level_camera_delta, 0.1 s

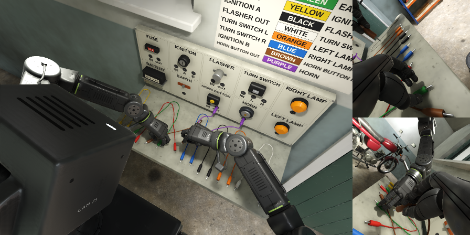R 33 734 375, -40 86 30, -80 -49 34, 3, tips 10 30 105, 20 43 106, 5 48 106, -8 36 47, -18 35 42. L -75 838 424, 0 100 0, -91 0 42, 22, tips 12 -22 105, 20 -56 106, 5 -56 105, -9 -34 50, -18 -34 45. Base. Camera 868, -1 84 54, 100 1 0

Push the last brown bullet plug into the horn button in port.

R500500500500500500497t503513496i498493497m500492496r500500500l500500500 L500483500500500500500t500501500i500500500m500500500r500500502l501500503 B500500500
